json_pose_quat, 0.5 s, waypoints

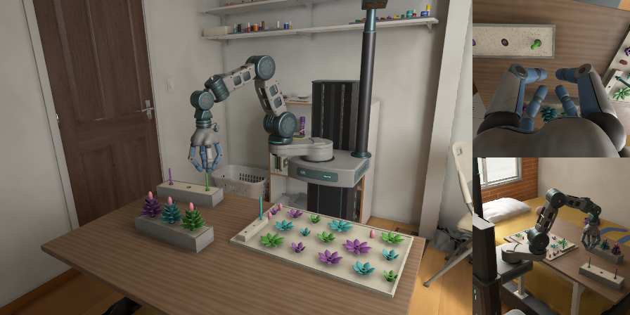R 503 -278 179, 0 -1 -100, 59 80 0, 30, tips 0 -25 158, 24 0 158, 0 25 158, -24 0 157. Base. Camera 1450 539 601, -78 -55 -30, -57 82 -4
{"arm": {"position": [0.503, -0.278, 0.179], "rotation": [0.002, 0.313, 0.950, -0.002], "gripper": 0.030, "thumb": [0.000, -0.025, 0.158], "index": [0.024, 0.000, 0.158], "middle": [0.000, 0.025, 0.158], "ring": [-0.024, 0.000, 0.157]}, "base": [0.000, 0.000, 0.000]}

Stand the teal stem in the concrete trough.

{"arm": {"position": [0.524, -0.086, 0.172], "rotation": [0.000, 0.306, 0.952, 0.001], "gripper": 0.031, "index": [0.025, 0.000, 0.158]}}
